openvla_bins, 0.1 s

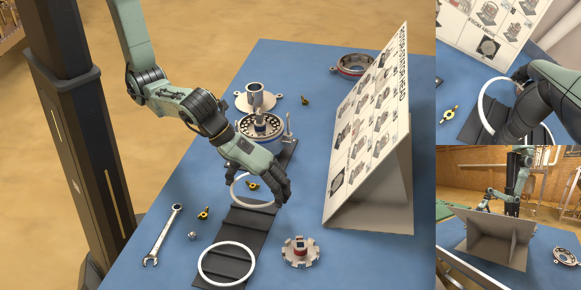R 96 105 1497, 9 78 61, 90 19 -39, 115, tips 20 -17 145, 27 132 145, 6 131 147, -16 126 145. Base. Camera 1110, -9 -78 -62

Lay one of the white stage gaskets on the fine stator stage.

135 110 126 130 133 133 253 128 128 128 128 128 128 128 128 128 128 128 128 128 128 128
